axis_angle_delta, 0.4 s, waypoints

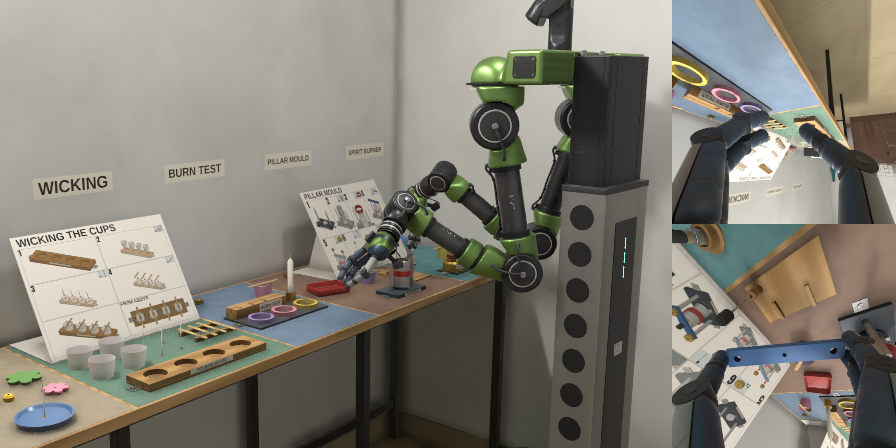R 523 31 942, 32 20 -93, -90 36 -24, 124, tips 0 -71 147, 12 70 147, -12 70 147. L 295 520 927, 40 57 -72, -84 54 -4, 33, tips 0 25 146, 12 -25 147, -12 -24 147. Base. Camera -991 1893 1426, 68 -71 -19, -72 -70 0

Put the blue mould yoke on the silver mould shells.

right position: -0.7 0.7 2.5; rotation: 0.71 -0.36 -0.60 34.3; gripper: 10.9; thumb: 0.0 1.5 0.4; index: 0.0 -1.3 0.3; middle: 0.0 -1.2 0.3
left position: 8.5 2.7 3.0; rotation: -0.12 -0.90 0.43 34.2; gripper: 3.3; thumb: 0.0 0.0 0.0; index: 0.0 0.0 0.0; middle: 0.0 0.0 0.0
base: 0.0 0.0 0.0
